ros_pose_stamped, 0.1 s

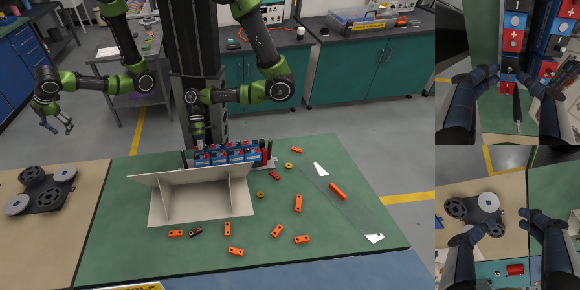R 340 -439 265, 0 0 -100, -31 95 0, 38, tips 0 -28 146, 12 26 147, -12 26 146. L 155 92 102, -2 -1 -100, 92 38 -2, 27, tips 0 24 145, 12 -21 147, -12 -21 146. Base. Camera 869 449 859, -68 -26 -69, -30 95 -7
right_pose: {position: {x: 0.3395, y: -0.4391, z: 0.2646}, orientation: {x: -0.158, y: 0.987, z: 0.001, w: 0.001}}
right_gripper: {position: 0.0376}
right_thumb: {thumb_x: 0.0000, thumb_y: -0.0283, thumb_z: 0.1459}
right_index: {index_x: 0.0115, index_y: 0.0264, index_z: 0.1466}
right_middle: {middle_x: -0.0115, middle_y: 0.0265, middle_z: 0.1465}
left_pose: {position: {x: 0.1548, y: 0.0923, z: 0.1022}, orientation: {x: -0.555, y: -0.832, z: 0.009, w: 0.005}}
left_gripper: {position: 0.0273}
left_thumb: {thumb_x: 0.0000, thumb_y: 0.0235, thumb_z: 0.1446}
left_index: {index_x: 0.0115, index_y: -0.0208, index_z: 0.1468}
left_middle: {middle_x: -0.0115, middle_y: -0.0209, middle_z: 0.1464}
base: {forward: 0.0000, left: 0.0000, turn_left: 0.000}

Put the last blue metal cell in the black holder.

right_pose: {position: {x: 0.3395, y: -0.4390, z: 0.2648}, orientation: {x: -0.158, y: 0.987, z: 0.001, w: 0.001}}
right_gripper: {position: 0.0373}
right_thumb: {thumb_x: 0.0000, thumb_y: -0.0282, thumb_z: 0.1459}
right_index: {index_x: 0.0115, index_y: 0.0265, index_z: 0.1465}
right_middle: {middle_x: -0.0115, middle_y: 0.0266, middle_z: 0.1464}
left_pose: {position: {x: 0.1560, y: 0.0931, z: 0.1240}, orientation: {x: -0.548, y: -0.836, z: 0.009, w: 0.001}}
left_gripper: {position: 0.0330}
left_thumb: {thumb_x: 0.0000, thumb_y: 0.0255, thumb_z: 0.1446}
left_index: {index_x: 0.0115, index_y: -0.0247, index_z: 0.1468}
left_middle: {middle_x: -0.0115, middle_y: -0.0248, middle_z: 0.1464}
base: {forward: 0.0001, left: -0.0001, turn_left: 0.000}
